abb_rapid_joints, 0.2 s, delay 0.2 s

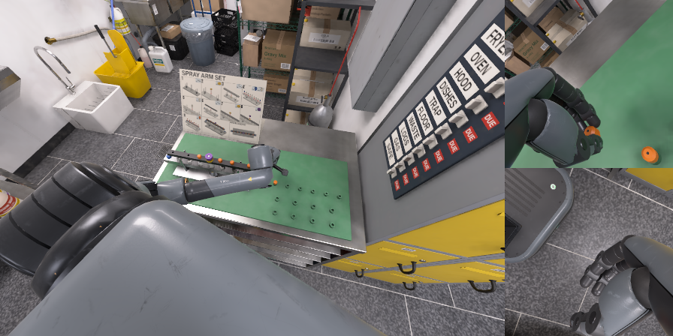R joints -37 12 -8 78 11 -55 -5, 13 -337 701, -78 0 -62, 62 1 -78, 32, tips 17 23 124, 26 71 125, 6 71 124, -15 71 121. L joints 6 36 -42 105 -1 -63 60, 521 184 961, 0 1 -100, -99 -11 -1, 7, tips 17 -35 123, 25 -59 125, 6 -58 124, -14 -42 57. Torso joints 877. Base. Head 31 57. Camera 110 36 1618, 46 27 -84, 51 -86 0
T_ROB_R: MoveAbsJ [-37.4,12.3,-8.4,77.9,11.1,-55.0,-5.2], vmax, fine, tool0;
T_ROB_R: g_MoveTo 31.6;
T_ROB_R: Set_thumb [17.0,22.7,123.9];
T_ROB_R: Set_index [25.7,70.9,124.7];
T_ROB_R: Set_middle [5.6,70.7,124.2];
T_ROB_R: Set_ring [-14.7,71.1,121.2];
T_ROB_L: MoveAbsJ [6.1,36.2,-41.6,105.4,-1.3,-63.2,59.8], vmax, fine, tool0;
T_ROB_L: g_MoveTo 7.3;
T_ROB_L: Set_thumb [16.7,-34.8,122.8];
T_ROB_L: Set_index [24.5,-58.7,124.5];
T_ROB_L: Set_middle [5.6,-58.5,124.3];
T_ROB_L: Set_ring [-13.5,-42.4,56.6];
Set_torso [877.3];
Set_base [0.0,0.0,0.0];
Set_head [30.5,57.3];

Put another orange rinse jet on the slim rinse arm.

T_ROB_R: MoveAbsJ [-37.6,12.3,-8.4,78.0,11.0,-55.0,-5.2], vmax, fine, tool0;
T_ROB_R: g_MoveTo 31.1;
T_ROB_R: Set_index [25.7,70.7,123.9];
T_ROB_R: Set_middle [5.6,70.0,124.7];
T_ROB_R: Set_ring [-15.0,71.0,121.3];
T_ROB_L: MoveAbsJ [2.0,48.0,-32.0,110.0,9.8,-60.0,56.3], vmax, fine, tool0;
T_ROB_L: g_MoveTo 0.0;
T_ROB_L: Set_thumb [17.7,-46.9,118.8];
T_ROB_L: Set_index [24.5,-52.4,122.5];
T_ROB_L: Set_middle [5.6,-52.4,122.1];
T_ROB_L: Set_ring [-13.3,-41.8,57.1];
